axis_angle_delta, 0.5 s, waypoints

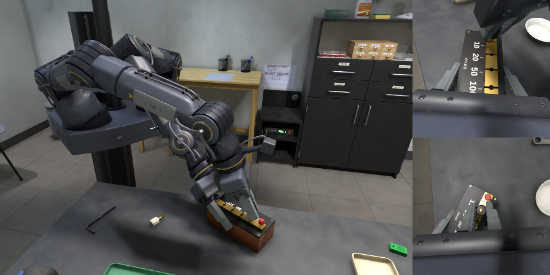R 739 -20 870, 32 27 -91, 64 -76 0, 17. L 690 -13 818, 80 11 -59, 14 -99 0, 70. Camera 1030 -401 1272, -69 58 -43, 65 76 0

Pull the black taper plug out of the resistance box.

right position: 0.0 -0.1 1.7; rotation: 0.64 -0.74 -0.19 0.3; gripper: 0.0
left position: -0.1 0.1 -1.8; rotation: -0.14 0.99 -0.03 1.1; gripper: 6.0
